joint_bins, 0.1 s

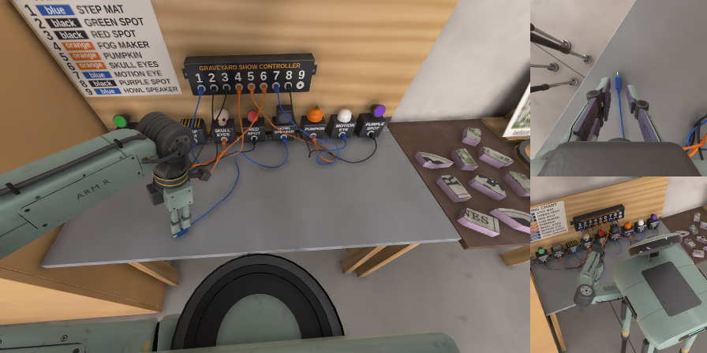R joints -99 109 84 137 -102 -95 -164, 475 201 69, -15 22 -96, 82 58 0, 26. Torso joints 621. Base. Head -4 52. Camera 231 -5 543, 61 -4 -79, -7 -100 0

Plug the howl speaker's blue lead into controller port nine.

130 126 133 129 133 130 125 56 128 128 128 128 128 128
